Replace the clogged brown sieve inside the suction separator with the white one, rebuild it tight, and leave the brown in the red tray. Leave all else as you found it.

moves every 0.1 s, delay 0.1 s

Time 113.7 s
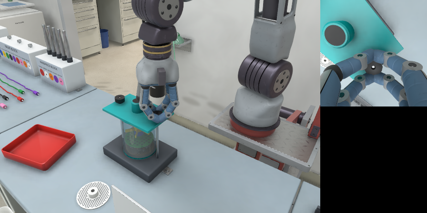C533 R499583376500600500596500528000t520496644i518504645m482504644r482498644e569480424

R500499500500510500500t499487503i500513503m500513504r500485503
R500500500500538500500t499494501i500510502m500509502r500489502
R500500500500553500500t499499500i500503500m500503500r500497500
R500500500500557500500i500499500r500501500
R500500500500558500500t500501500m500499500
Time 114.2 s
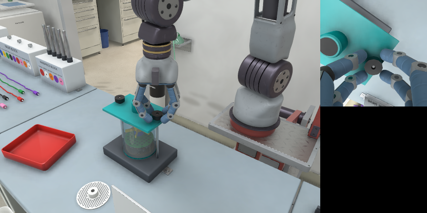C533 R499583376500600500598500483018t518483647i518517647m482517647r482483647e570480424

R500500500500558500500m500499500
R500500500500558500500
R500500500500558500500
R500500500500558501500
R500500500500557501500
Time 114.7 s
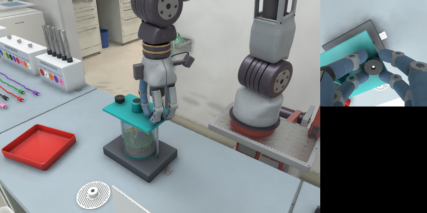C533 R499583376500600500534500406016t518484647i518516647m482516647r482484647e569480424

R500500500500557500500
R500500500500558500500
R500500500500558500500
R500500500500558500500
R500500500500558501500
